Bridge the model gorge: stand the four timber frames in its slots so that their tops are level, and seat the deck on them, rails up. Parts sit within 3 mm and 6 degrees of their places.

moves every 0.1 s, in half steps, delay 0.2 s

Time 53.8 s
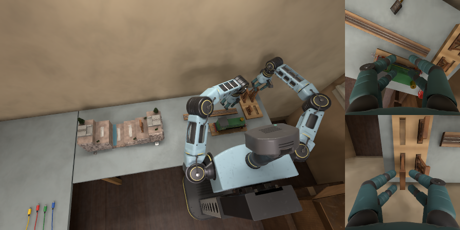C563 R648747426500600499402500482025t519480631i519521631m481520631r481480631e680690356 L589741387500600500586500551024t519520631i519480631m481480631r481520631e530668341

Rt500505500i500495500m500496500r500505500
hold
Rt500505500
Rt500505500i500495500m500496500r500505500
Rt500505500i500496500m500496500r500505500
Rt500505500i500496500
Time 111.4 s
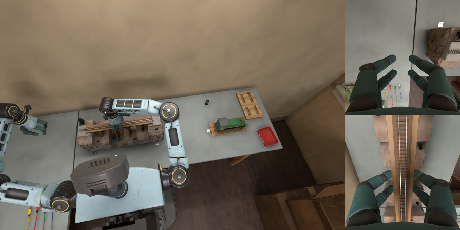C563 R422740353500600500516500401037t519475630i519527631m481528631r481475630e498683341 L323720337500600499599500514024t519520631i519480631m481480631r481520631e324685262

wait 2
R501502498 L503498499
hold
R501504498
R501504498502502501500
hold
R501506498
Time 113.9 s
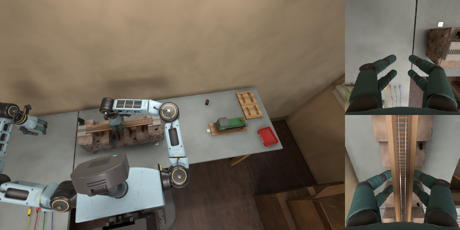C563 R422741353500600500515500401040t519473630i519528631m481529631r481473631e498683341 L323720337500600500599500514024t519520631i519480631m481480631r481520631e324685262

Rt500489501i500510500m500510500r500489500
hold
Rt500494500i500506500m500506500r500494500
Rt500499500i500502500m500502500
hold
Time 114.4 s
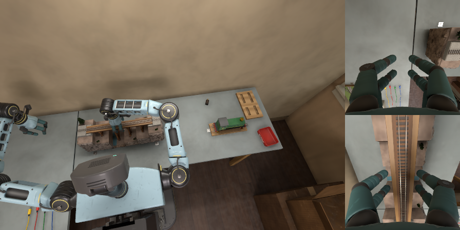C563 R421742353500600500515500401060t519462631i519538631m481538631r481463631e498684341 L323720337500600499599500514024t519520631i519480631m481480631r481520631e324685263

R503494499
R503480499
R502458496
R504434491498500499500
R505414483
R508402466
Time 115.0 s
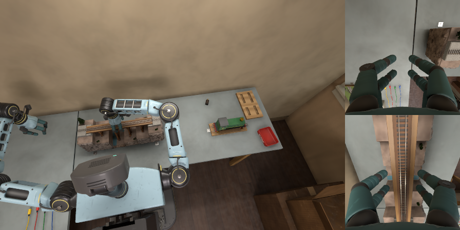C563 R422738353500600500515500401060t519462631i519538631m481538631r481462631e498681341 L323720337500600499599500514024t519520631i519480631m481480631r481520631e324685263

R509398454500500500500
R511406446
R512420448
R510438458
R509454469
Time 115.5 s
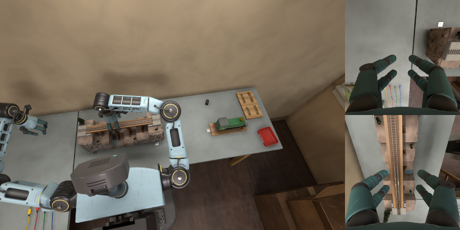C563 R423717345500600500515500401060t519462631i519538631m481538631r481462631e499672338 L323720336500600499599500514024t519520631i519480631m481480631r481520631e324685263

hold
R504488491
hold
hold
hold
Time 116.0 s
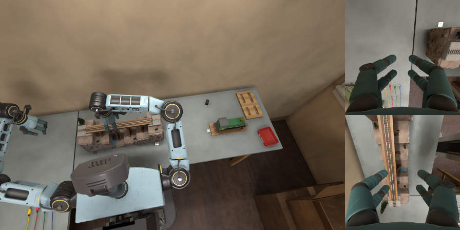C563 R424712341500600500515500401060t519462631i519538631m481538631r481462631e499670336 L323720337500600499599500514024t519520631i519480631m481480631r481520631e324685263

hold
hold
hold
hold
hold
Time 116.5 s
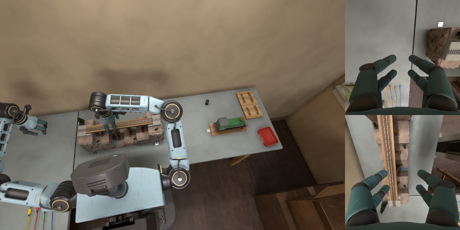C563 R424712341500600500515500401060t519462631i519538631m481538631r481462631e499670336 L323720337500600499599500514024t519520631i519480631m481480631r481520631e324685263

hold
hold
hold
hold
hold
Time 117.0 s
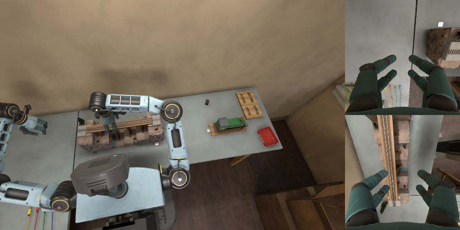C563 R424712341500600500515500401060t519462631i519538631m481538631r481462631e499670336 L323720337500600499599500514024t519520631i519480631m481480631r481520631e324685263

done
